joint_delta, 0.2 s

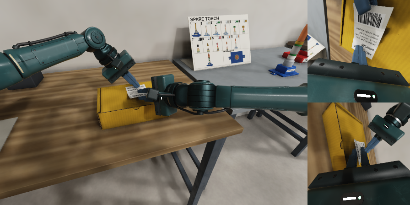R joints 94 33 -99 109 -146 28 -13, 530 55 100, 58 73 -37, 40 14 91, 12. L joints 96 29 -91 65 116 -66 51, 620 90 88, 18 -55 -81, -27 77 -58, 0. Torso joints 205. Base. Head 2 36. Camera 116 3 369, 81 3 -59, 4 -100 0

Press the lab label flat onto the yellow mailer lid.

R521547491561498510515500 L498495497494498495500500 T499 B500500500
